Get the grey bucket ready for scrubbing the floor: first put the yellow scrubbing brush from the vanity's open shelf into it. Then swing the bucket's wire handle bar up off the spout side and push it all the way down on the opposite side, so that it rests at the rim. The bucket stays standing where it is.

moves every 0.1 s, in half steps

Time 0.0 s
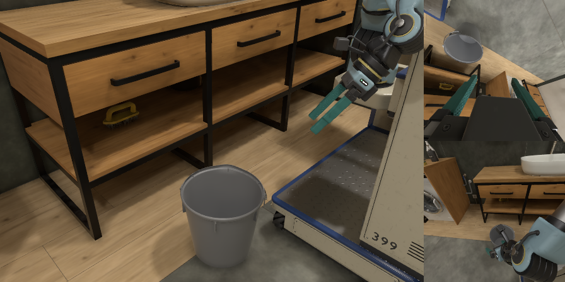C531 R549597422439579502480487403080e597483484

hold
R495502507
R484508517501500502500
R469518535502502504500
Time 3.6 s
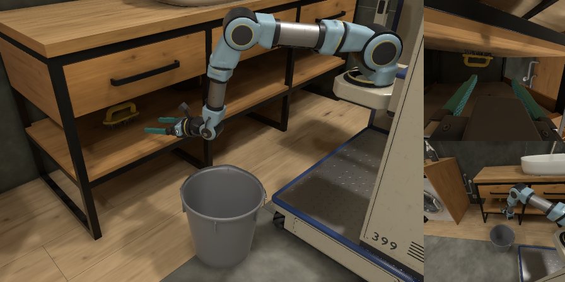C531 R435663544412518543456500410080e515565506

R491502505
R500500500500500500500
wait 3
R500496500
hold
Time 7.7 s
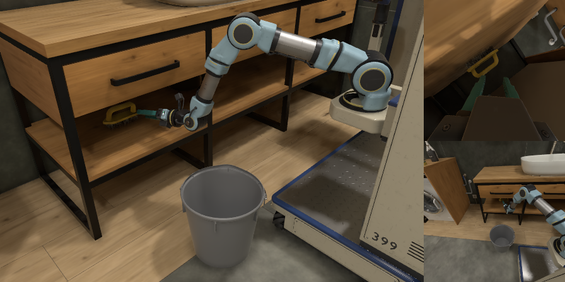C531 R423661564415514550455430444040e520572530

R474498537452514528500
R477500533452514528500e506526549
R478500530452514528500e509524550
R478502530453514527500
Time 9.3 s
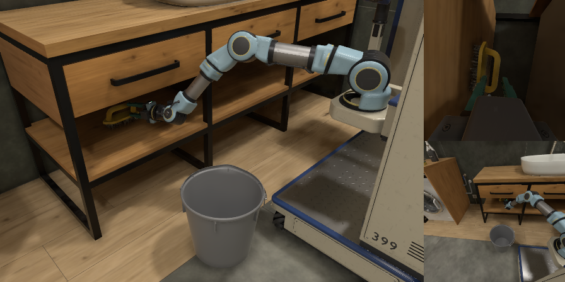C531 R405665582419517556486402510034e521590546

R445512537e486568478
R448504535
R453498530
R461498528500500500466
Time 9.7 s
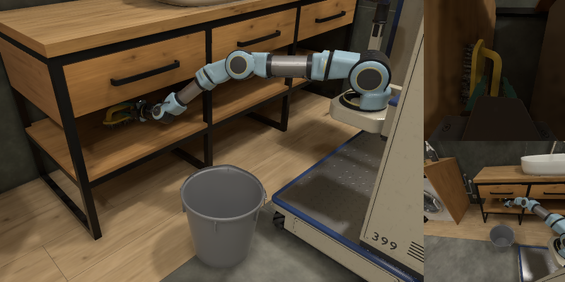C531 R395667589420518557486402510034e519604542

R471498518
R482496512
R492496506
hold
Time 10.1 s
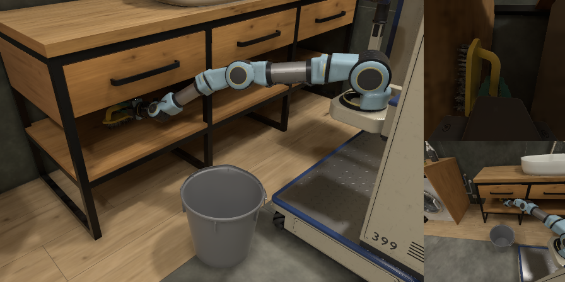C531 R391666592420517557486402510018e519612540

hold
hold
hold
R504496495
R513492486
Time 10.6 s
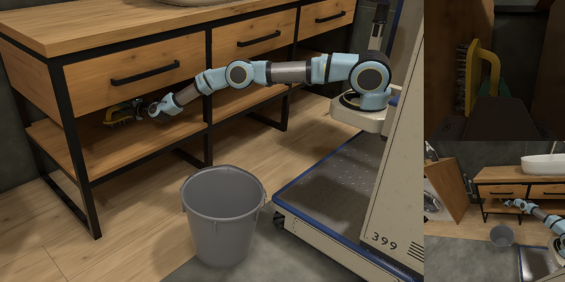C531 R391666591420517557486401510017e519612540

R529486469
R547482452
R563484436
R573490424
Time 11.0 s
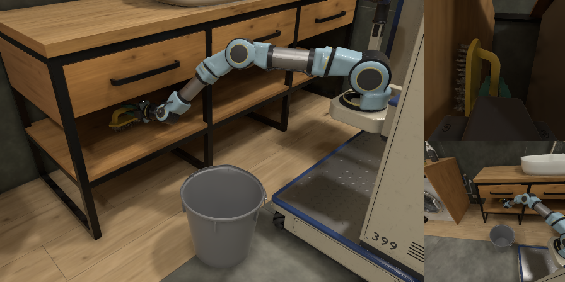C531 R402664580420518557486402510017e519594541

R577494420
R579494419
R579492419499500498500e507440483
R576490418498500496500e508444482
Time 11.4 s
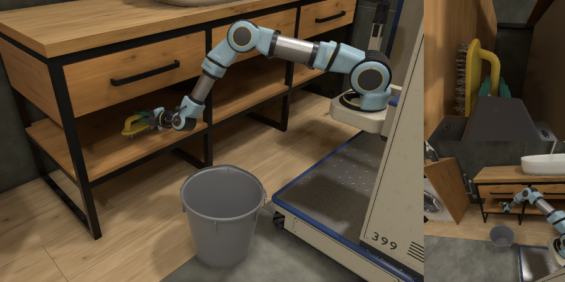C531 R417664565420518556485402511017e520579537

R577486420495500491500e510440481
R576480418492500486500
R576478418489498483500
R576480418488498482500
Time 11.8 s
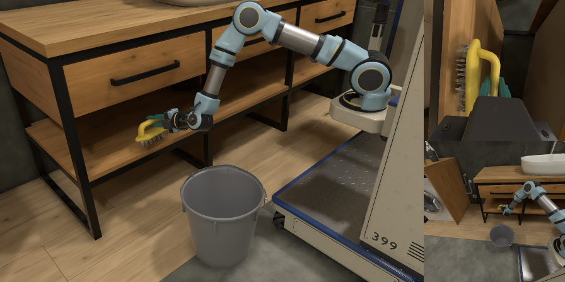C531 R435660545422531554474405517017e523564533

R578480417487498480500
R578480417487498480500e527434479
R578482417487498480500e527440479
R579484414486498478500e529444478
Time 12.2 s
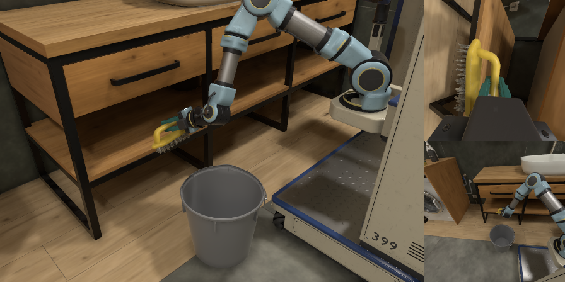C531 R452657527427547549460412525017e529550528

R579486414488498477500
R580488416487498475500
R581492413485498476500
R581494413485498476500
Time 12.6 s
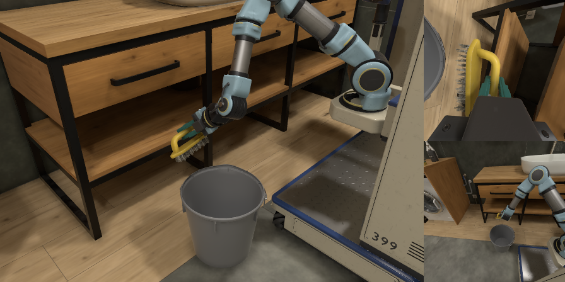C531 R469655510435563542446422533017e535539522

R582496413484498475500
R583496414483498473500e525466484
R580500416483496473500e521474489
R572502423484496475500e517480489
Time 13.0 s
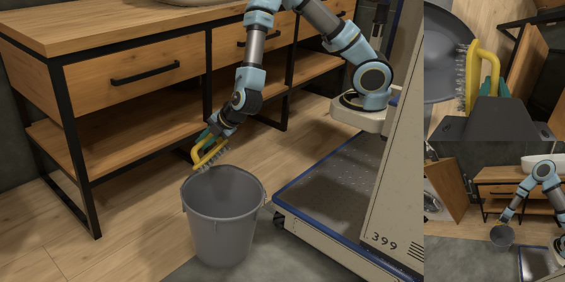C531 R485655492448579533432438540017e540532518

R556502440488498482500
R537500460492500489500
R518500479494500494500
hold
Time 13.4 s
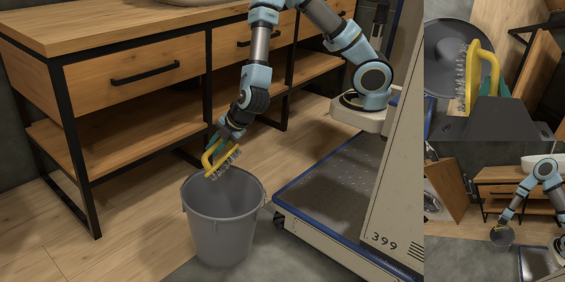C531 R492656485454584528428446542017e542530516

hold
R500522500498500496500
R499550498496500493500
R499580498493500490500
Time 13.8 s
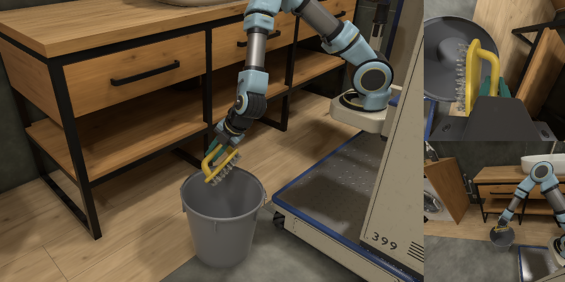C531 R492663484456586527426449544017e539533516

R500600496492500489500e441580513
R501612497491500487500e439592517
R501614497490500485500e445594516
R501612497489498483500e453592514
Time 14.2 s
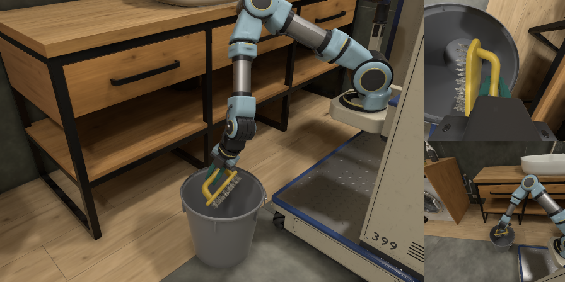C531 R492684484464591522422458546017e526552519

R501612497489498483500e458594516
R503610496487500480500e465594519
R507610496485500476500e471596522
R507610496485500476500e476598519
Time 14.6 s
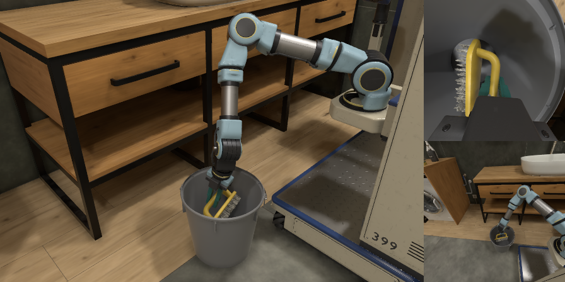C531 R493712483481597512416478549017e518572523

R507610496486500478500e481600515
R505608497489500483500e485604510
R504604498491500487500e490600507
R504590498495500491500e495584498
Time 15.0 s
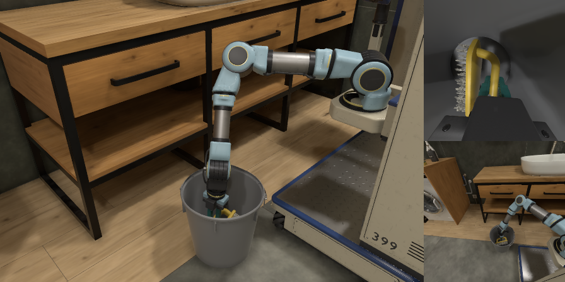C531 R494736483493600504414492551017e515594525

R502568499498500496517
R500544500
R500524500
hold
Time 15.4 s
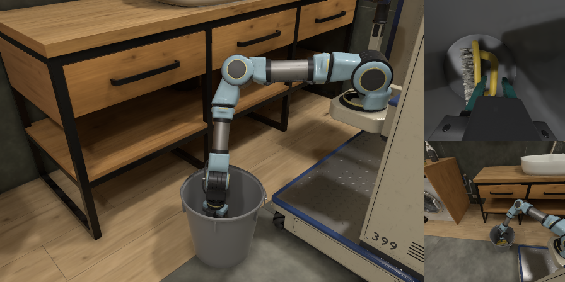C531 R494744482494600504414493551034e515604523

R500500500
hold
hold
R502484499
R504466498499500498505
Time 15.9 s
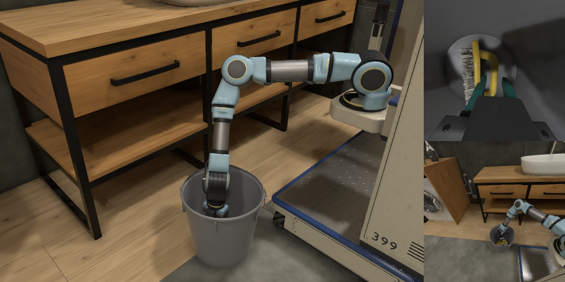C531 R494743482494600504414493551034e515603523

R505440497
R509420495500500500512e504436516
R513410491e508428519
R516410491500500500518
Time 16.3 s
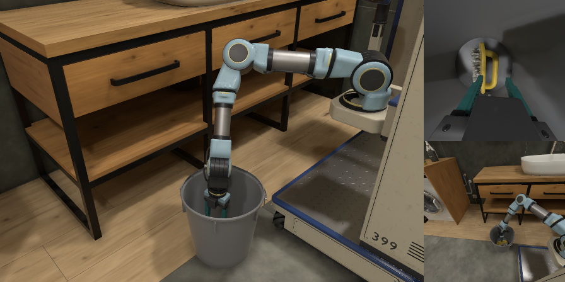C531 R496728481494600504414493551051e516590526

R516412491497502499500
R514416492495508498516
R511422494490516499500e521438530
R506426499486522499506e525448546
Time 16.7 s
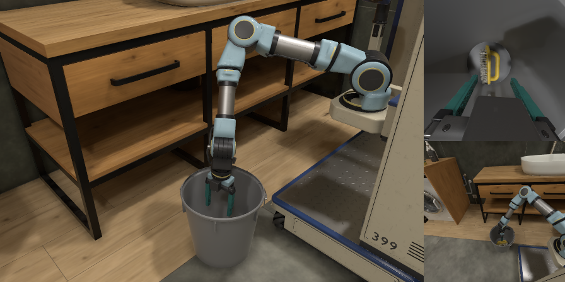C531 R499710480494600500418495556076e519574530

R504432503483528498500e527454551
R501436506483532498500e530456552
R501442511481532499500
R503446514481530499500
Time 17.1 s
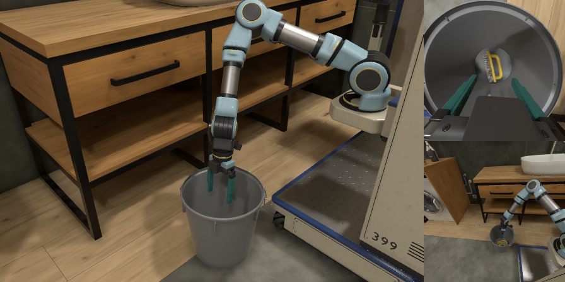C531 R499697481494599488432504573080e526564541

R502452517480530497500
R501454520478532498500
R503458526479532500500e540476558
R504464529481532499500
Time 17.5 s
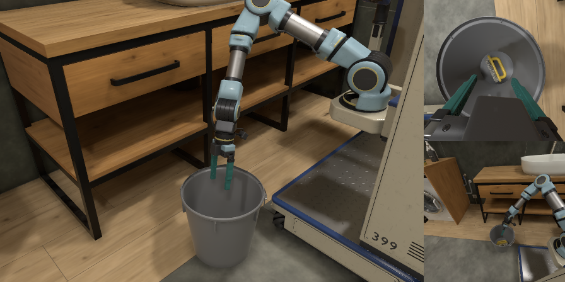C531 R500687485490597476451516586080e534558552

R504468532480532497500
R506472536481532499500
R506478540481532499500
R505480543481530499500
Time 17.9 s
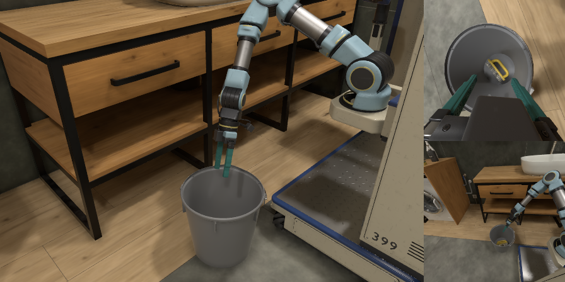C531 R501681493484593466473529592080e543553562

R506486549479530500500e545496555
R505490552479532500500
R507496555481532499500
R509500559481532499500e528482519
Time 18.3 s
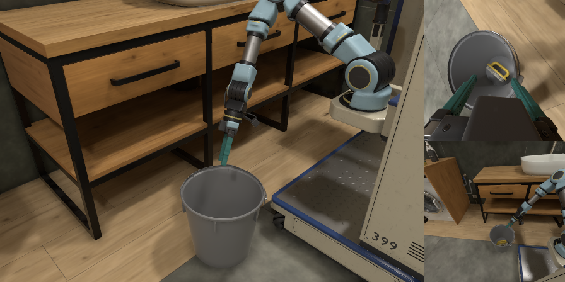C531 R502679502476588458492541591080e552551571

R507502560481530499500e522482507
R505504556484528500500e523496517
R507504542488520499500e523506526
R504504529493514499500e519510524
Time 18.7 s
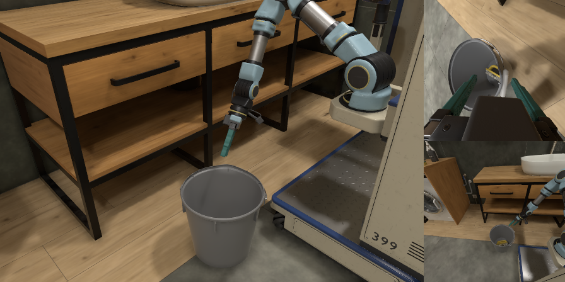C531 R504680515467582453512553584080e557550575

R501500515496506500500e511502512
Re502502504
hold
hold
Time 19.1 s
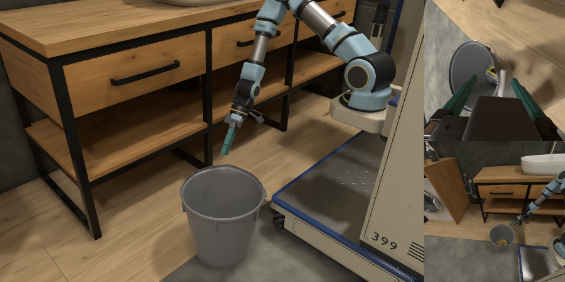C531 R504680517465581452514555582080e558550576

R491514491
R482532483
R475550475502498499500
R470558470
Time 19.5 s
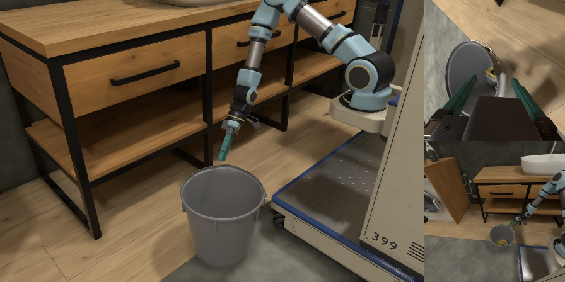C531 R501685515466581452514555582080e550555572

R471554468
R477542469
R488512477
R495482487
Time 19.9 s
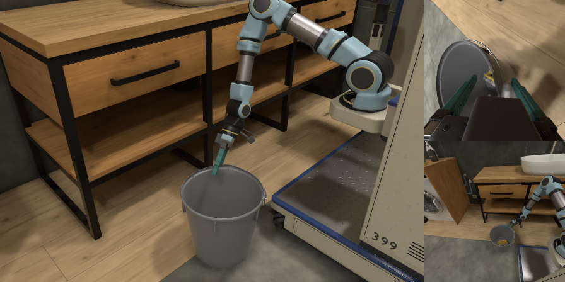C531 R496695508466581452514554583080e540561564

R499454494
R502438495
R501428493
R501426488500500500490
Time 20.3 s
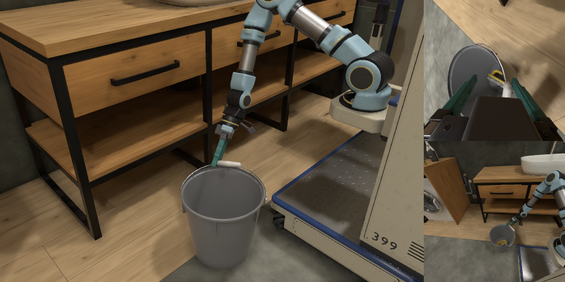C531 R496684506466581453514554583080e546552565

R499426482
R498430479500500500476
R497442470
R496452463500500500479
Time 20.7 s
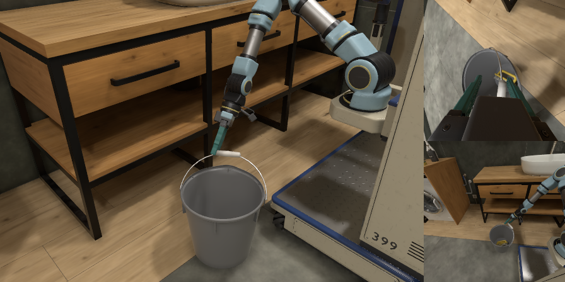C531 R495669502466582453514554583055e554544568

R494462455
R492470452502498499486
R492482452512498498500
R494490455525500496493
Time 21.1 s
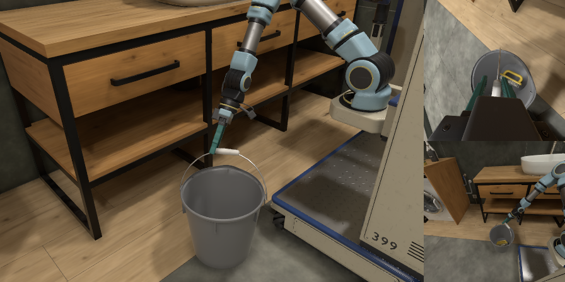C531 R494664492467584456514550585033e551536555

R493492458532500496500
R494494464537500496500
R495496469540500494500
R494498472540500494500e501484379
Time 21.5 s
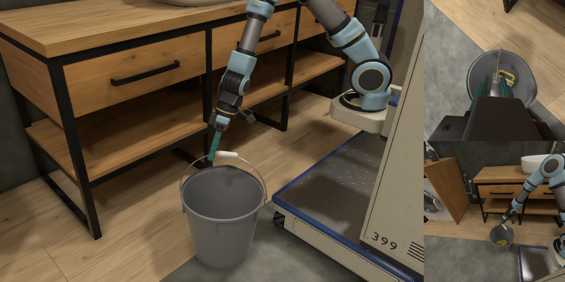C531 R492662484471593479516526595026e548524520

R496500475540500494500e499496401
R496500475540500494500e496504412
R496498472540502494497
R496500468538502495500
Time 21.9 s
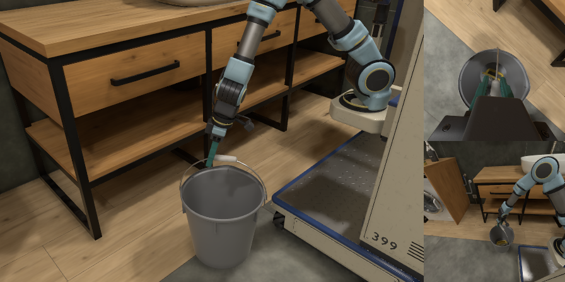C531 R491662479475597503516501599026e547525501

R496502463538500495500
R497504461539500493509
R495506457537500494500
R496508454536500494519
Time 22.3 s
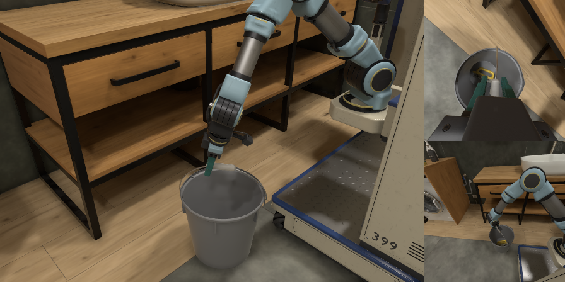C531 R490663470480592533516470594032e543533485

R496510459532500496500
R496512463526500497521
R496516468517500498500
R498520471511500499520
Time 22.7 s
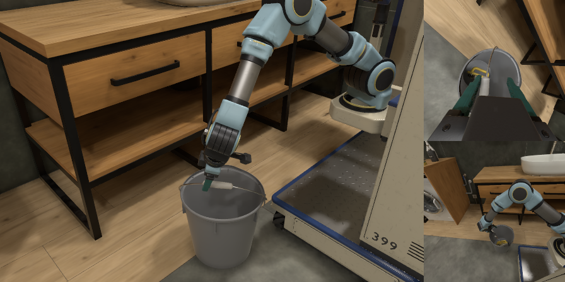C531 R489666462482585550515452586061e540543472

R496528472
R496538471502500499510e481542478
R496552468e481550476
R496562468e482558471
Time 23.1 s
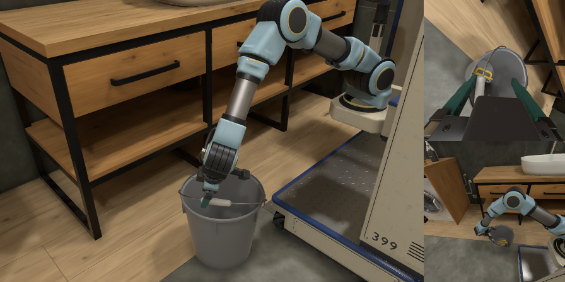C531 R488674455483583552514449585080e536552466

R496568472e483560473
R495568482
R497564490
R496558497
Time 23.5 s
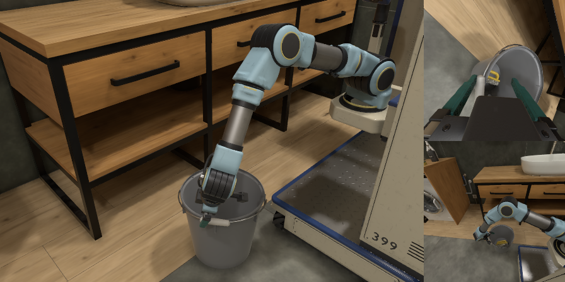C531 R487689451483583553514449585080e533565460

R497544499
R497530499
R499514498
hold
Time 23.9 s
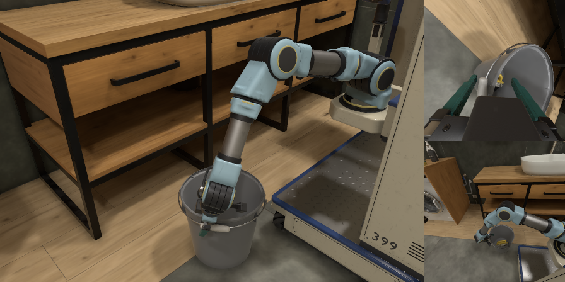C531 R487696451483583552514449585080e531571459

hold
hold
R502488495
R502476487
R506460477
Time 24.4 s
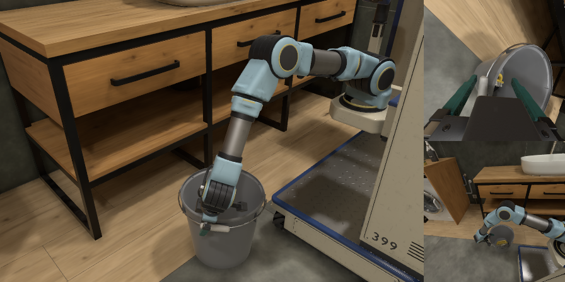C531 R487694450483584552514450585080e532569458

R511448469498500501500
R513434461e518460499
R513424461e519458501
R511416469e521452505
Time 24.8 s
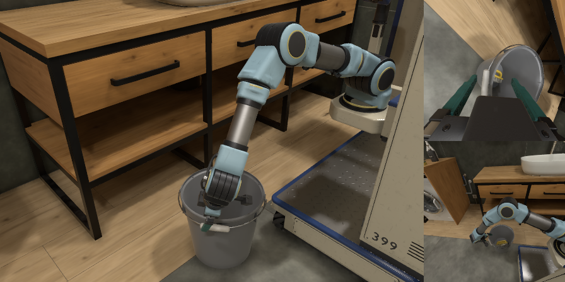C531 R489681442482584551514450586080e536561458

R508414482e521448509
R505428493e517456511
R502450499e512470509
R500474500e506486506
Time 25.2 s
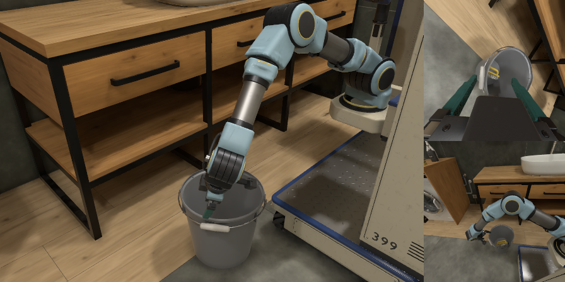C531 R490666439482584551514451586080e540552460

Re501498502
hold
hold
hold
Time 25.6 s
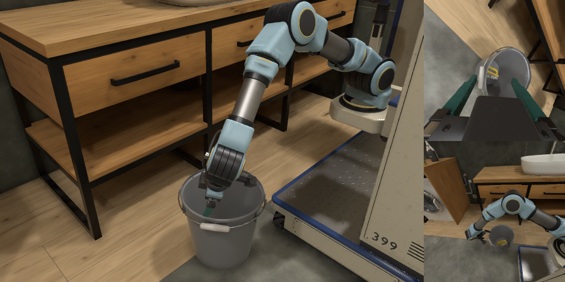C531 R490665439483584552514450586080e540551460

hold
hold
hold
hold
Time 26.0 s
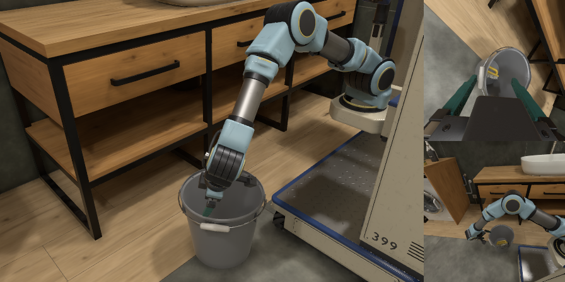C531 R490665439483584552514450586080e540551460

done
